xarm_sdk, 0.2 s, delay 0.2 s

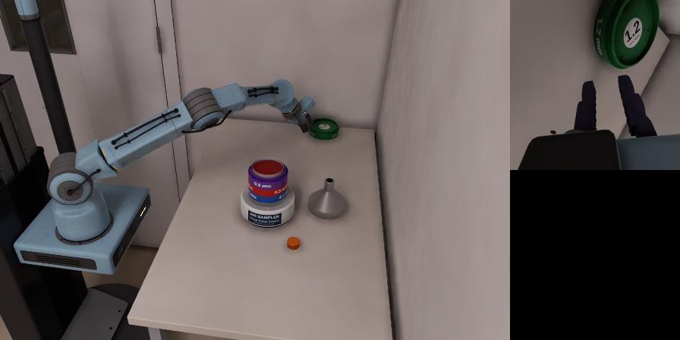R 664 515 64, 44 38 -81, 62 52 58, 25. Base. Camera 736 -932 890, -14 81 -58, 99 17 0
arm.set_servo_cartesian([664.2, 515.3, 64.4, 144.3, -0.3, 130.1])
arm.set_gripper_position(295)
base.move(0.0, 0.0, 0.0)

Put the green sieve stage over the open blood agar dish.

arm.set_servo_cartesian([672.7, 542.5, 40.0, 140.4, -0.1, 130.0])
base.move(0.0, -0.1, 0.0)
